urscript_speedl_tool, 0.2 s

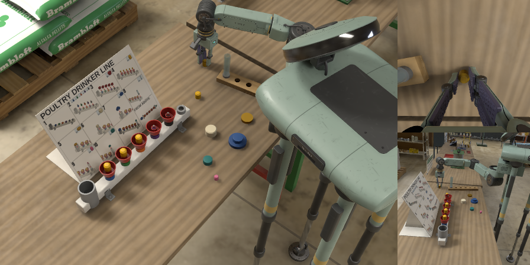R 28 1498 1522, 0 100 0, -78 0 63, 21. Base. Camera 1528, 0 79 61, 100 0 0

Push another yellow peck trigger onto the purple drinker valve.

speedl(in_tool([0.024, -0.007, -0.077, 0.00, 0.00, 0.00]), a=5)
rq_move(230)
set_base([0.000, 0.000, 0.00])
